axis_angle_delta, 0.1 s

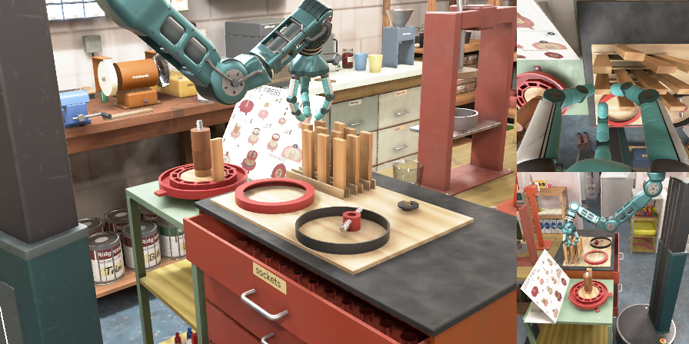R 591 -85 168, 0 0 -100, -70 -71 0, 29, tips 0 -23 152, 19 11 152, -20 11 153. Base. Camera -541 -871 481, 73 61 -32, 63 -77 -4

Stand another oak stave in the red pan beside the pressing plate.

position: 0.0 0.0 -0.7; rotation: -0.49 -0.60 0.63 0.2; gripper: 2.9; thumb: 0.0 0.0 0.0; index: -0.1 0.0 0.0; middle: 0.0 0.0 -0.1
